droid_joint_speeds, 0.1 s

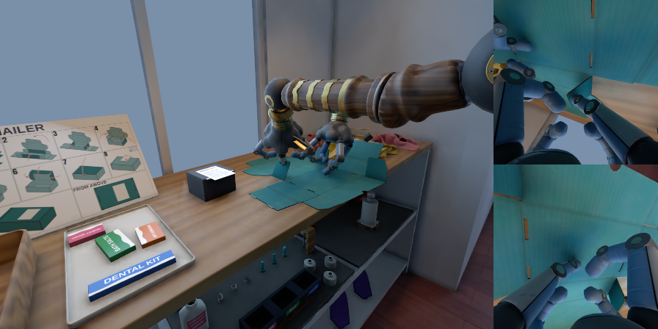R joints -9 14 -6 76 18 -84 -41, 626 -20 18, 1 30 -95, 56 79 25, 12, tips 0 3 176, 34 0 132, 0 34 132, -34 0 132. L joints -3 6 2 87 25 -68 -49, 700 115 68, 41 -40 -82, -57 59 -57, 15, tips 0 0 179, 34 0 132, 0 -34 132, -34 0 132. Torso joints 628. Base. Camera 118 631 305, 81 -50 -30, -54 -84 -6

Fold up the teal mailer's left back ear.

[0.00, 0.00, 0.00, 0.01, 0.00, 0.00, 0.00, 0.80, 0.000, 0.023, -0.005, 0.000, 0.000, 0.000, 0.000, 0.000, 0.000, 0.000, 0.000, 0.000, -0.03, 0.17, -0.07, -0.43, 0.16, 0.02, -0.43, 0.93, 0.000, 0.000, 0.000, 0.000, 0.000, 0.000, 0.000, 0.000, 0.000, 0.000, 0.000, 0.000, 0.000, 0.000, 0.000, 0.00]
